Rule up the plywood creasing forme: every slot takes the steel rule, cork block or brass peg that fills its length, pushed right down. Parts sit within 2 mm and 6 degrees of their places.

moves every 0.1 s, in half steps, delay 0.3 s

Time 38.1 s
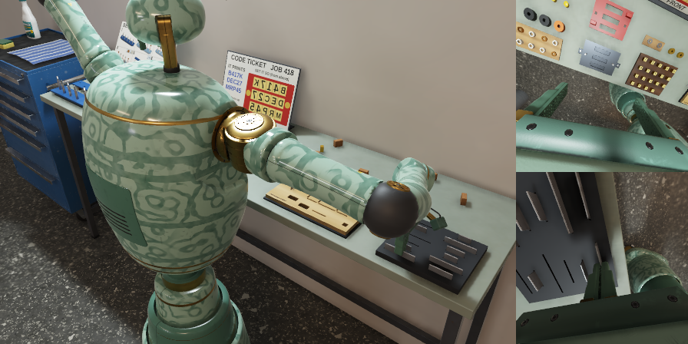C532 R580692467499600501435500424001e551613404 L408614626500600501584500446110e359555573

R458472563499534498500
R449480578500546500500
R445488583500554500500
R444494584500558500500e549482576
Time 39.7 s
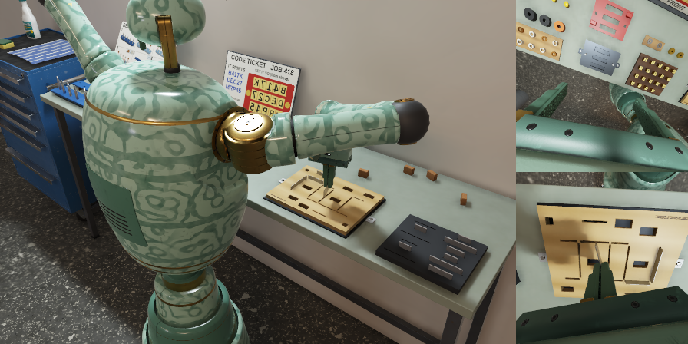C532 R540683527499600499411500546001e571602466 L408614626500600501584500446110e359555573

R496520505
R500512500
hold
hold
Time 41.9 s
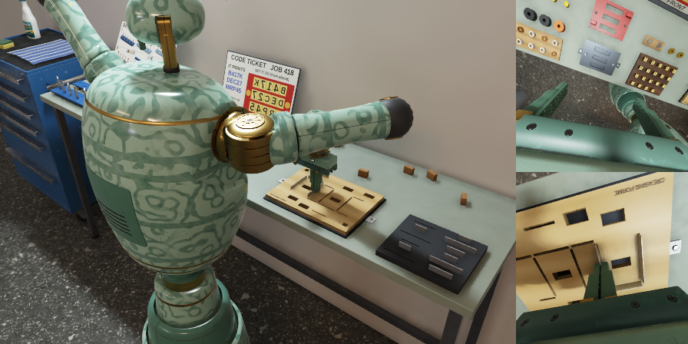C532 R534694536499600500424499565001e569608479 L408614626500600501584500446110e359555573

R500498500
R500496500
R500494500
R500492500
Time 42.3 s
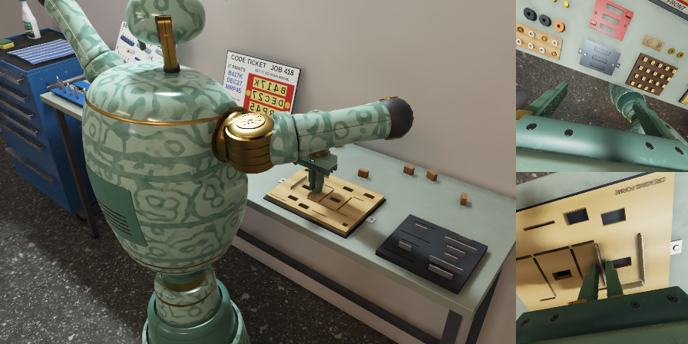C532 R534694536499600500424499565013e569608479 L408614626500600501584500446110e359555573

R502486499
R504480495500498500500
R516476485500492500500
R534474476500484500507
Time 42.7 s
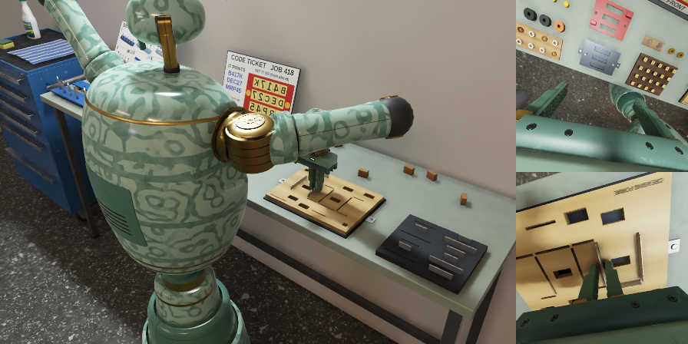C532 R534692536499600500424499565013e569607479 L408614626500600501584500446110e359555573

R557476459500468500500
R574480445499454498500
R583486441499444498500
R588492437497438500500
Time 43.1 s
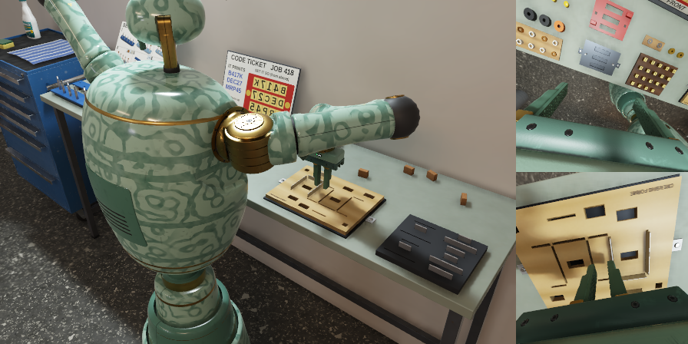C532 R542687530499600500415499553020e571605469 L408614626500600501584500446110e359555573

R588496434497436500500
R588498437499436498500
R586500438499436498500
R588500437500436500500
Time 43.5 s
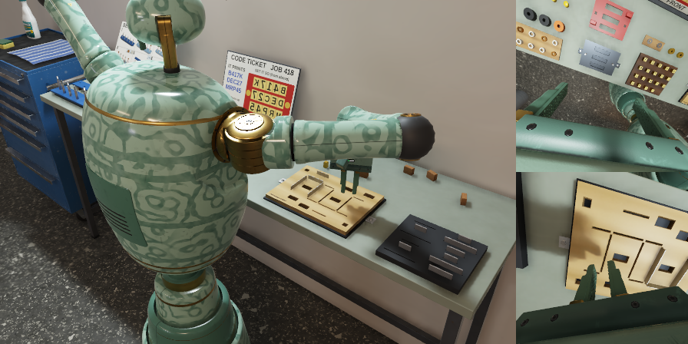C532 R558685519499600500401499517020e572606453 L408614626501600501584500446110e359555573

R587502436500436500500
R587502436499436498500e487502457
R582502439499440498500
R577502446500444500500
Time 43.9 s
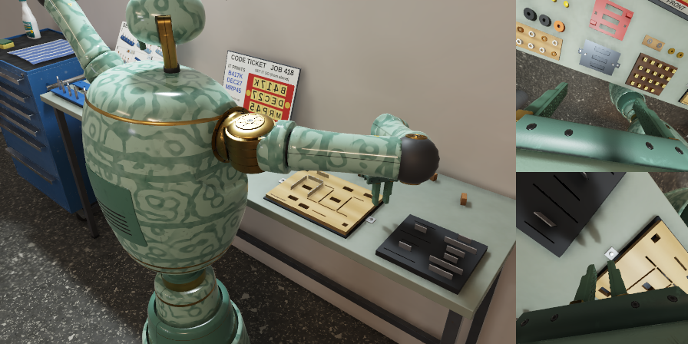C532 R580685504499600501407500463020e568610434 L408614626500600501584500446110e359555573

R560508456500456500500
R541510471499470498500
R520510487499484498500
R506508498
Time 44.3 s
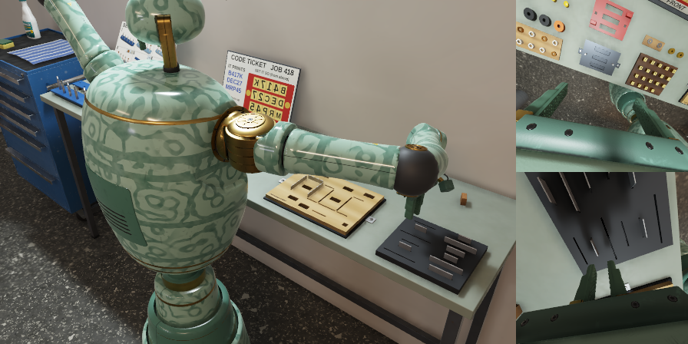C532 R595686493499600501427500431020e566610429 L408614626500600501584500446110e359555573

hold
hold
hold
R500512497
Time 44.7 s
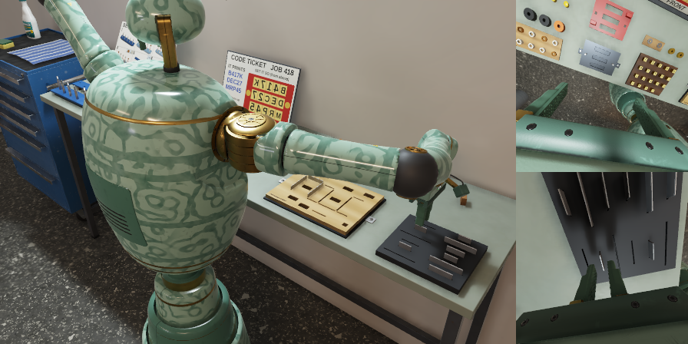C532 R599688490499600501435500424020e566611429 L408614626500600501584500446110e359555573

R500526497500498500500
R500526500
R498518501
R498508501
R500502500502500499480
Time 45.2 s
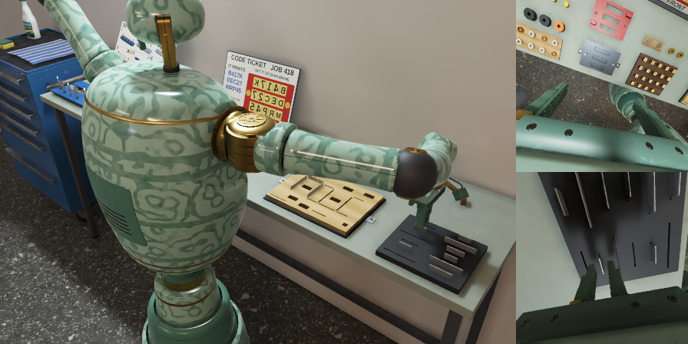C532 R599691490499600501435500424020e566612429 L408614626500600501584500446110e359555573

hold
hold
R499500498
R499498498
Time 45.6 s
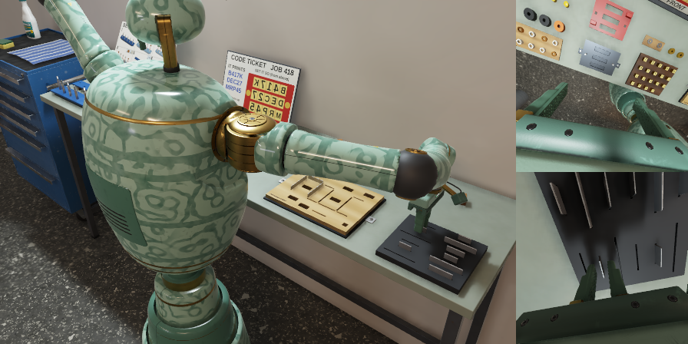C532 R599693490499600501435501424001e567613430 L408614626500600501584500446110e359555573

R500486500
R497474502
R487466510
R477464523
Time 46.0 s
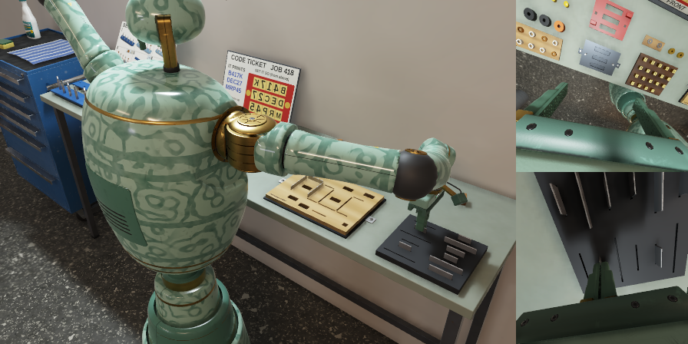C532 R599693490500600502435501424001e567613429 L408614626500600501584500446110e359555573

R456468544
R433472564e512486531
R419480578e514484545
R412486586e517488565
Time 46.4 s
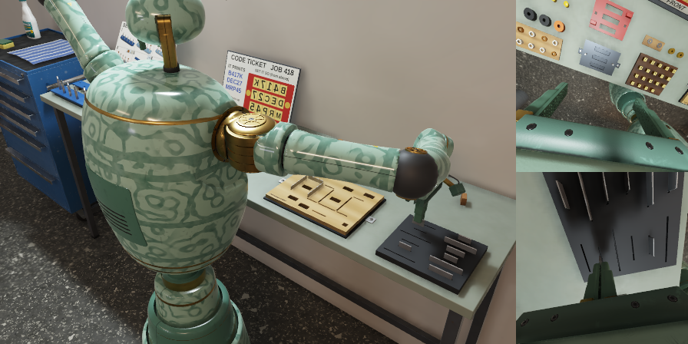C532 R596686494500600502435501424001e567611430 L408614626500600501584500446110e359555573

R408494587
R408498587
R409500588
R408502587
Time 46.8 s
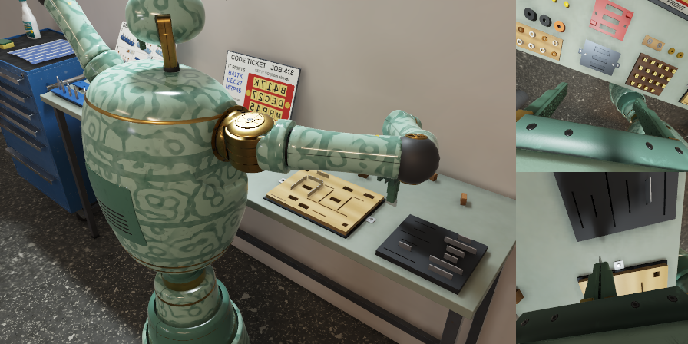C532 R580682509500600501436501424001e569608439 L408613626500600501584500446110e359555573

R412504583
R420508577e491494596
R437514559
R458520537
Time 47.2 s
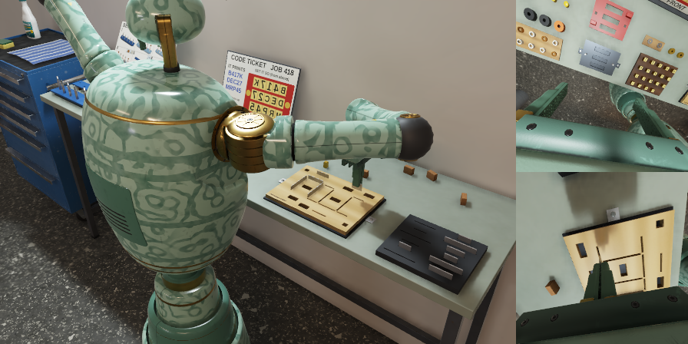C532 R560682528499600500435500424001e572607458 L408614626500600501584500446110e359555573

R481522517
R495520506
R498512501
hold
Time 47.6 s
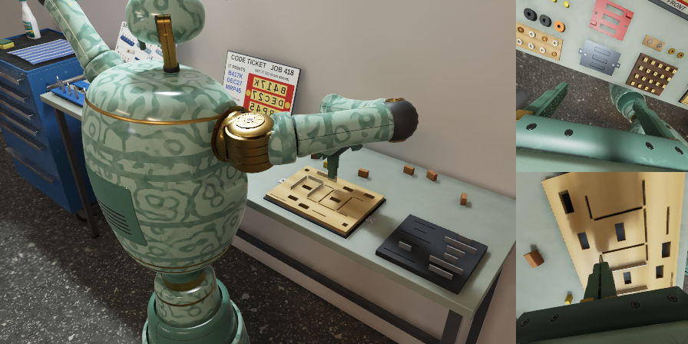C532 R545686541499600500435499424001e569608476 L408614626500600501584500446110e359555573

hold
hold
R500500497
R500504497
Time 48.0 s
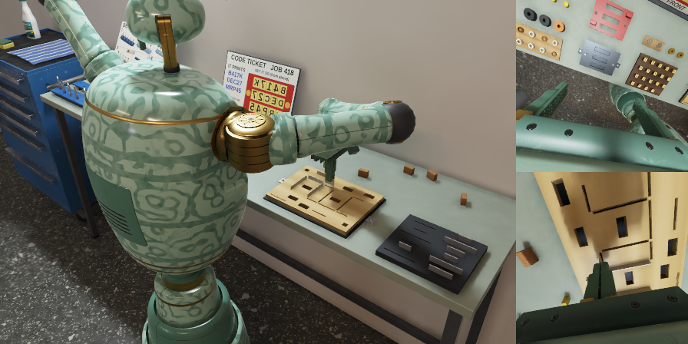C532 R545689542499600500435500424001e569609477 L408614626500600501584500446110e359555573

R499508498
R500510500
R500512500
R500510500
R500510500
